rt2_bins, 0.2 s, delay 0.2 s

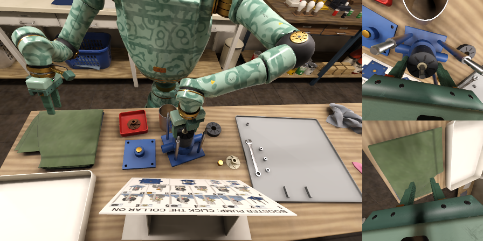R 445 -315 172, 34 -2 -94, 91 25 33, 38. L 423 156 119, -1 0 -100, -49 87 1, 71. Base. Camera 770 148 660, -59 -2 -81, -14 99 8

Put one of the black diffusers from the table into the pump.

0 128 128 128 128 128 128 167 128 128 128 128 128 130 42 128 128 128
